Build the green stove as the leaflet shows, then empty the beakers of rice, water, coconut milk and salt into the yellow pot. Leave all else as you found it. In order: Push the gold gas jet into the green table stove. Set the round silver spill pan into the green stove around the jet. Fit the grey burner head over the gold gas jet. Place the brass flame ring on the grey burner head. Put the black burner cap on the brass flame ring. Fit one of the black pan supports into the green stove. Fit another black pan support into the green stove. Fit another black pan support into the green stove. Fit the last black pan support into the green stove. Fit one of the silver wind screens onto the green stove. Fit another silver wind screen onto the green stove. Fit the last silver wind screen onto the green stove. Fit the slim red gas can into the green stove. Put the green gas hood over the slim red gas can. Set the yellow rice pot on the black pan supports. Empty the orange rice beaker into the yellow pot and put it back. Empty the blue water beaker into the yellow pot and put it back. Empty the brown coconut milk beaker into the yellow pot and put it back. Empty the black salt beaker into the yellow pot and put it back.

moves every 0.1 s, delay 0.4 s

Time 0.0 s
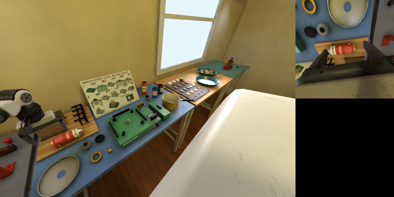C535 R379606321500600500427500431110e398561233 E457536

hold
E510503
E535512
E569523
E600534
E620540
E622541
E607536
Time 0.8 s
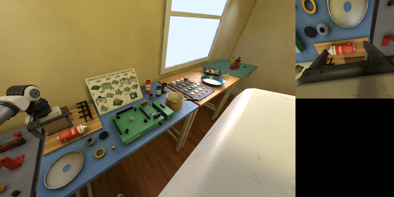C537 R386606329500600500423500437110e399560241 E461537

E575525
hold
hold
hold
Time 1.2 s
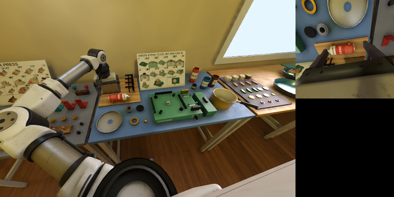C546 R447602371500600500402500480110e416557288 E489546

hold
hold
hold
R502501498500499500460
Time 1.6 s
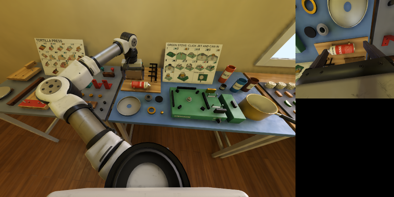C550 R475601380500600500400500499110e429555303 E500550

R511505490500495500460
R522511481500491500460
R532516472500487500500
R539520466500484499460
R542521463500482499463
R543521462500482499500
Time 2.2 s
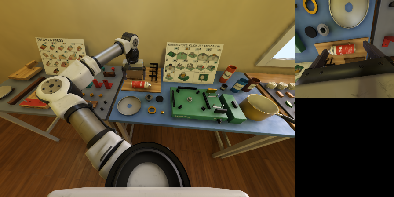C550 R478602378500600500400500497110e429555303 E500550

R543521462500483499500
R542521462499482499500
R542521463499482499500
R542520464499483500500
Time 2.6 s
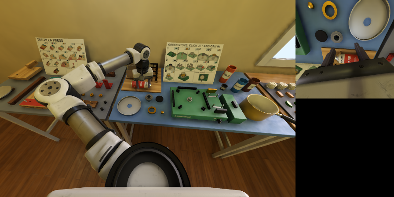C550 R493610365500600500403500475053e428556302 E500550

R536518468500485500500
R529515474500487499500
R516513485
R506511495
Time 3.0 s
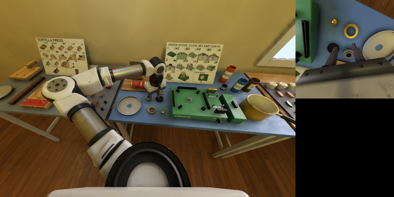C550 R511619349500600500413500451044e431557306 E500550

R500507500500499500500
hold
R500500500
hold
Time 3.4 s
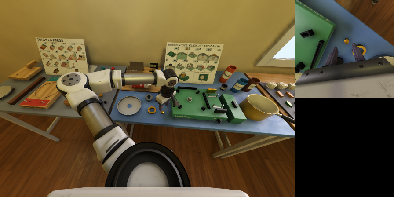C550 R523626339500600500423500436044e437558312 E500550

R500502500
R498513498
R495524496
R496527496
R498524498
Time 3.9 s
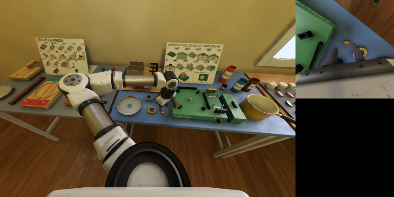C550 R523627339500600501423500436044e437558312 E500550

R500514499
hold
hold
R500502500500500499460
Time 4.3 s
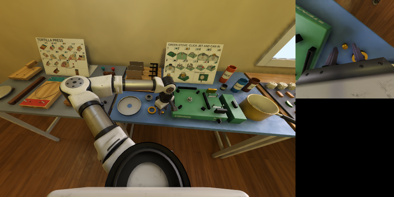C550 R522635337500600500423500436044e436562312 E500550

R500499500500500499460
R500499500500500500460
hold
R500499500500500500468
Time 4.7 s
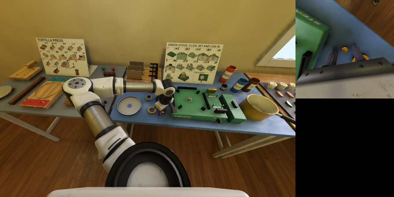C550 R521638338499600500423500436044e437563313 E500550

hold
hold
hold
hold
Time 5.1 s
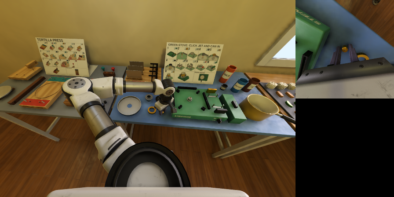C550 R521638337500600500423500436018e436563313 E500550

hold
R500493500
R501484500
R508471503500498500500
R516460507500495500500
R527455512500492500500
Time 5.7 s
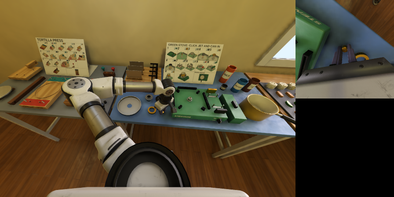C550 R521637337500600500423500436017e436563313 E500550

R537458515500491500500
R548473519500492500500
R555488521500492500500
R558497523500492500500
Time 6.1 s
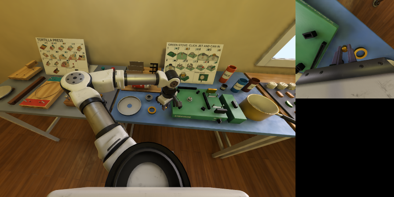C550 R526624339500600500427500432017e439557314 E500550

R557500523500493500500
R551501520500494500500
R542502517501494499500
R524506510
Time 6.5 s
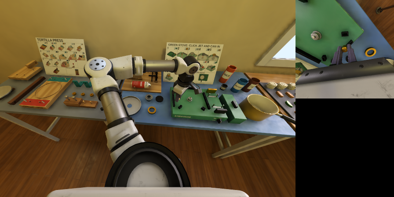C550 R547614347500600500435500424017e456551325 E500550

R508510504
hold
R499503500
hold
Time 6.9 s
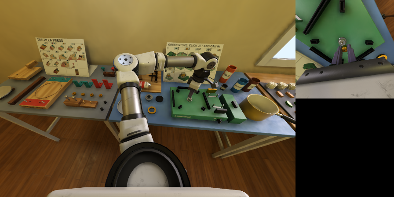C550 R567614355500600500443500418017e478552333 E500550

hold
R500501500
R501502500500500501500
R501503500
R500503500
